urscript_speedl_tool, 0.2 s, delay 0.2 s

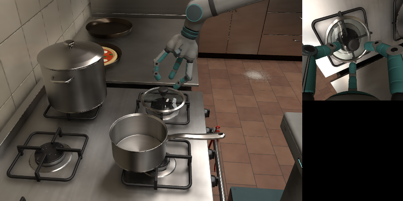R 68 583 986, -35 94 -6, -61 -18 77, 66, tips 0 -43 179, 36 22 178, -37 22 179. Camera 1604, 0 57 82, 100 0 0

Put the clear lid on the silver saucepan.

speedl(in_tool([0.000, 0.000, 0.020, 0.00, 0.00, 0.00]), a=5)
rq_move(164)
set_thumb([0.000, 0.000, 0.000])
set_index([0.000, 0.000, 0.000])
set_middle([0.000, 0.000, 0.000])
